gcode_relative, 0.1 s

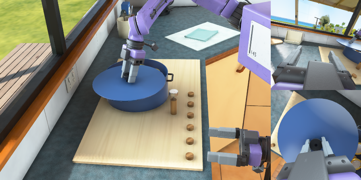R 596 -202 195, 30 9 -95, 29 -96 0, 40. L 498 292 212, 86 -50 0, -50 -86 0, 94. Base. Camera 876 905 817, -23 -83 -51, -95 30 -6

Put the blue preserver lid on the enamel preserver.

T1 G91 G1 X-9.8 Y-20.9 Z-2.6 A0.0 B0.0 C0.0 S28.5
